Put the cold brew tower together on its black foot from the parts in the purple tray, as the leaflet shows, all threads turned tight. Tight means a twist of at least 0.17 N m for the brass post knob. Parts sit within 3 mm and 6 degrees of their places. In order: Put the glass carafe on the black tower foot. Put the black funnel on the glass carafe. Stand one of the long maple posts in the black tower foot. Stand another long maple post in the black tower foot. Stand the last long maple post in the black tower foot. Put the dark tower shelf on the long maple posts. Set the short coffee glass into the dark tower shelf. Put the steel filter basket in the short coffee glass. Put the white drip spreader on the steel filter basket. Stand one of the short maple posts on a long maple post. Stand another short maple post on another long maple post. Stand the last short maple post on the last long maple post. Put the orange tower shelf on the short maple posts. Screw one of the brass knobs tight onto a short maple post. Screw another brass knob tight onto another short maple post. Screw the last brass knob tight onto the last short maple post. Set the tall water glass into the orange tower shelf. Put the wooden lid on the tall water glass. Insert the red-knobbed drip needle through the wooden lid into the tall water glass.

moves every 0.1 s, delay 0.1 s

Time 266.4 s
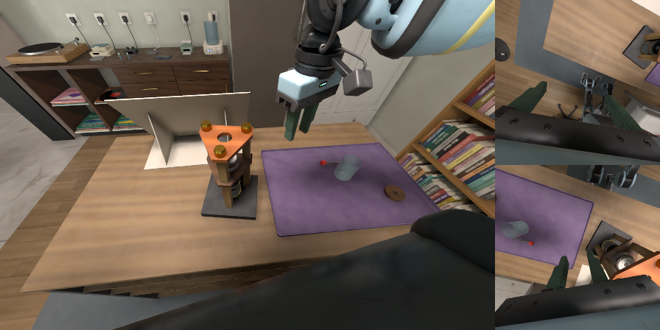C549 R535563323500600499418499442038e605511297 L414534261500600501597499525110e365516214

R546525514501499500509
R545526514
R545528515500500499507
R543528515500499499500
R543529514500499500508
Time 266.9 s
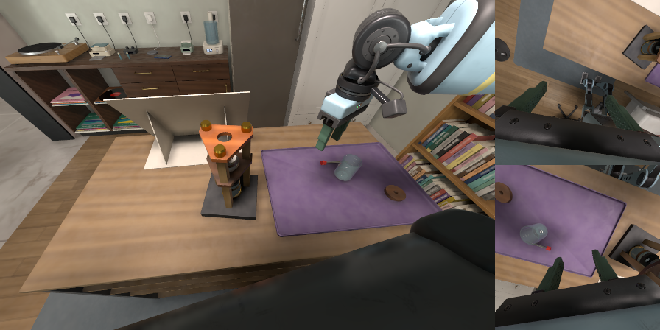C549 R557576330500600500419500441054e622524289 L414533261500600501597499525110e365516214

R543530514e520516483
R542530514500500500506
R541530514501499500500
R540530513501499500505
R534526511
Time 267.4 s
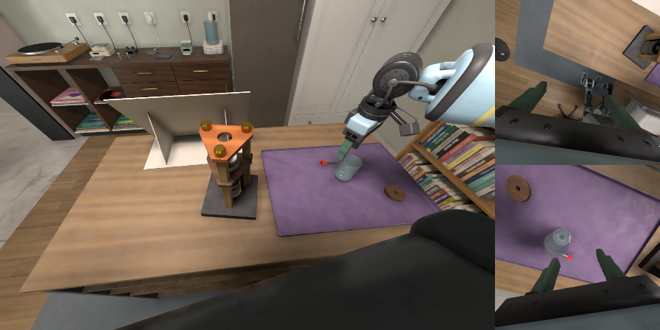C549 R580593338499600500420500440073e632533280 L414533261500600501597499525110e365516214

R526520509
R514510505
R505503502
hold
hold
hold
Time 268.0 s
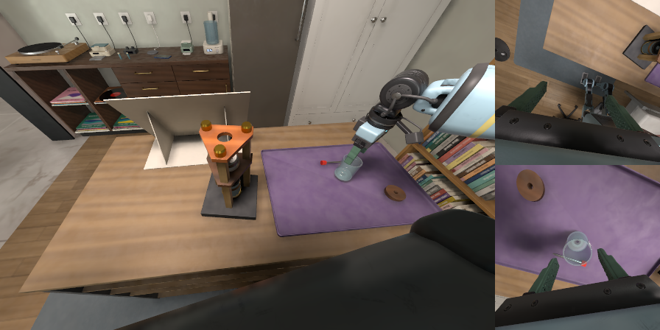C549 R587598340499600501420500440073e633536278 L414533261500600501597499525110e365516214

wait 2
R500507499500499500500
R500514499
R500518499
R500518500
R500518500
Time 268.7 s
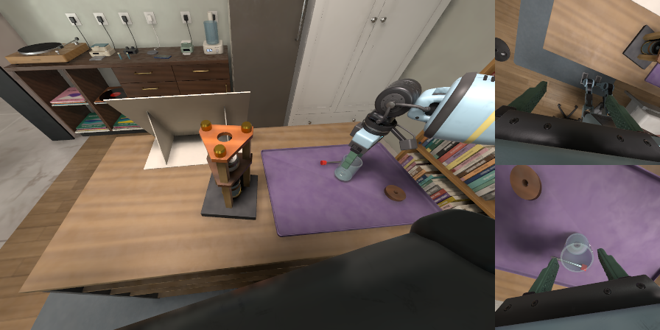C549 R587605340499600500420500440073e633538279 L414533261500600501597499525110e365516214

R500515500
R500508500
hold
hold
R500500499500500500460
R501500499500500500460
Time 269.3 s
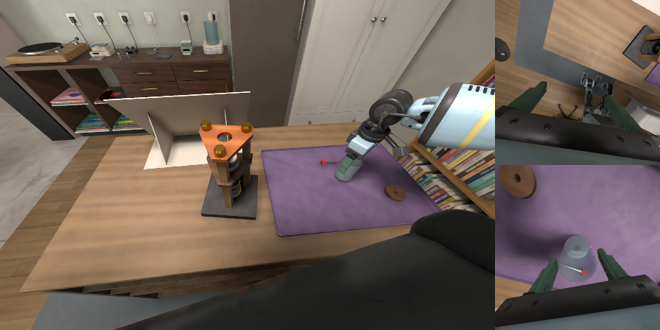C549 R587609340499600501420500440073e633539279 L414533261500600501597499525110e365516214

R501500500500500500460
R500500500500500500460
R500500500500500500490
R500500500500500500490
R500500500500500500490
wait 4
R500489500e501495500
R499477500e500493498
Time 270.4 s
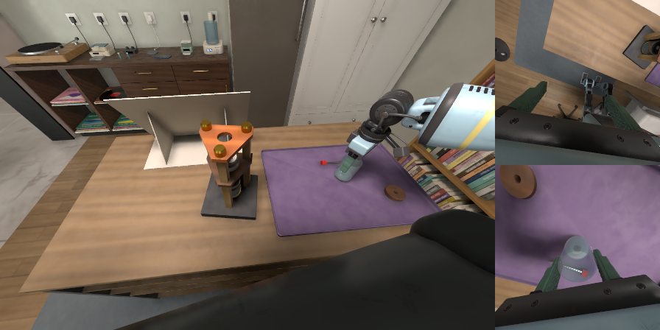C549 R587609340499600500420500440058e633538279 L414534261500600501597499525110e365516214

R498466501e500490497
R497461500
R492457499
R486458497
R476460496
